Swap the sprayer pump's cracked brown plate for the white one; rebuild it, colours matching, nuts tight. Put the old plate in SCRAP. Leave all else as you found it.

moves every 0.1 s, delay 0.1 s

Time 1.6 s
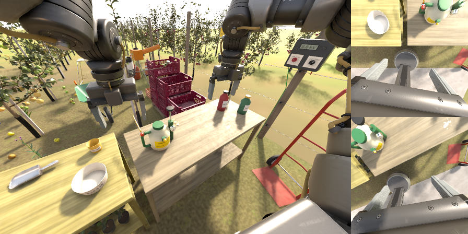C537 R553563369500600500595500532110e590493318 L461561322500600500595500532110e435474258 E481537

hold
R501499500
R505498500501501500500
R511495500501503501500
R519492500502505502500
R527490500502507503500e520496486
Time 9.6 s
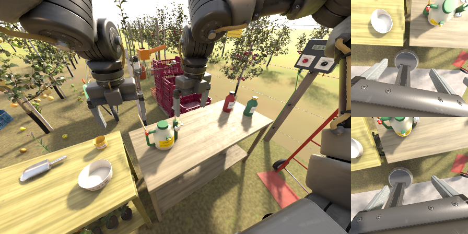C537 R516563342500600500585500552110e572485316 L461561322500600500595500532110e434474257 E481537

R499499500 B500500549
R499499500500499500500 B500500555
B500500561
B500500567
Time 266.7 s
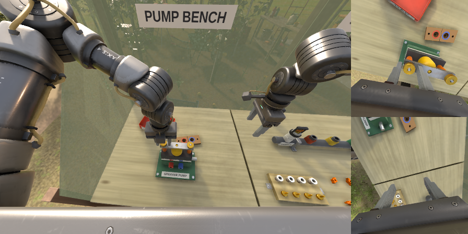C550 R582602321500600500512500599074e633515292 L488618310500600500598500518039e437518324 E500550

L500500500500445500500
L500500500500445500500
L500500500500445500500e499502501
L500500500500446500500
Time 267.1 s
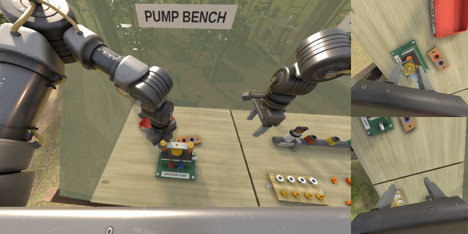C550 R582602321500600500512500599074e633515292 L488618310500600500557500582039e437519325 E500550

L500500499501445500500
L500500499501444500500
L499500500500444500500e499501500
L499500500500444500500
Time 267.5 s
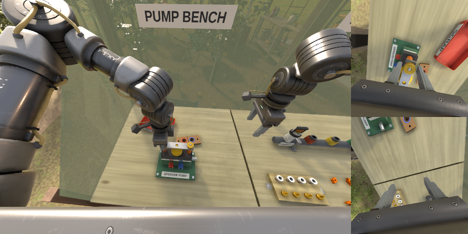C550 R582602321500600500512500599074e633515292 L488618310500600500482500598039e437520325 E500550

L500499500500445500500
L500500499500445500500
L500500500500445500500e499501501
L500500500500445500500
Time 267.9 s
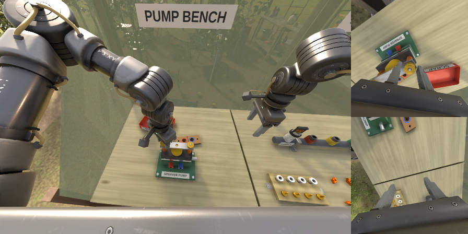C550 R582602321500600500512500599074e633515292 L488618310500600500418500557039e436521326 E500550

L500500500500445500500
L500500500500445500500
L500500500500444500500e499501500
L500500500500445500500
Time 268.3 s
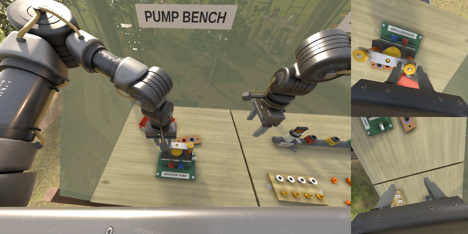C550 R582602321500600500512500599074e633515292 L488618310500600500402500482039e436522326 E500550

L500500500500445500500
L500500499500445500500
L499500500500445500500e500500500
L499500500500456500500
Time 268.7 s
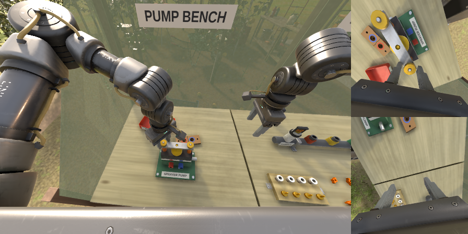C550 R582602321500600500512500599074e633515292 L488618310500600500442500418039e435523326 E500550

L500499500500477500500
hold
hold
L500500500500500500500
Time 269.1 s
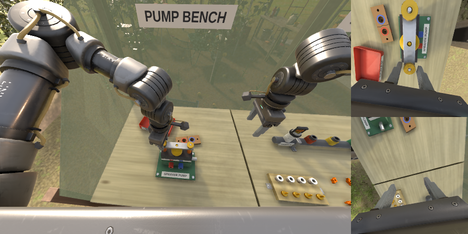C550 R582602321500600500512500599074e633515292 L488618310500600500469500405039e435523326 E500550

hold
hold
L500500500500500500461
hold
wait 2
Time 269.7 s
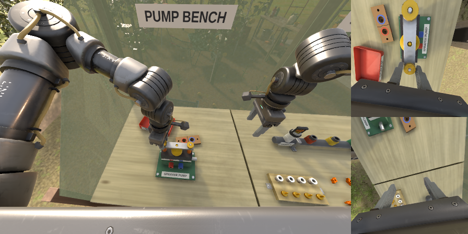C550 R582602321500600500512500599074e633515292 L488618310500600500470500405027e435523326 E500550

hold
hold
L500500500500504500500
L500500500500521500500
L500500500500541500500
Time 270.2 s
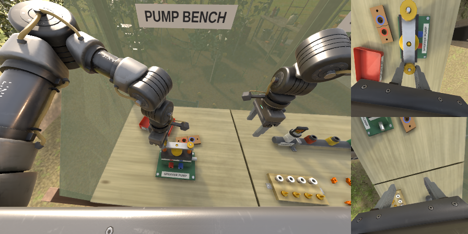C550 R582602321500600500512500599074e633515292 L488618310500600500459500409027e435523326 E500550

L500500500500551500500
L500500500500554500500
L500500500500554500500e501496499
L500500501500554500500
